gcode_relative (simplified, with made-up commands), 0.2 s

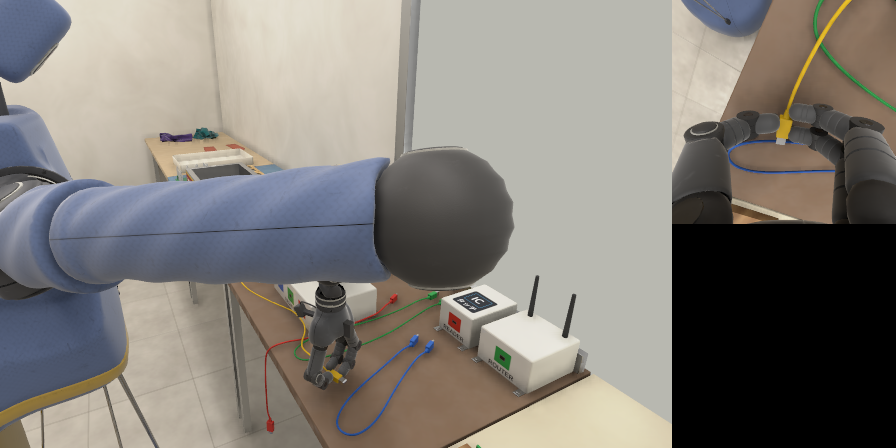R 526 -299 23, 1 0 -100, 91 41 1, 9, tips 0 -16 158, 15 15 159, -15 16 160. Base. Camera 159 -929 658, 48 80 -37, 86 -52 0

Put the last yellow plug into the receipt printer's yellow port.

G91 G1 X0.8 Y38.3 Z32.5 A-0.4 B0.1 C2.3 S0.0
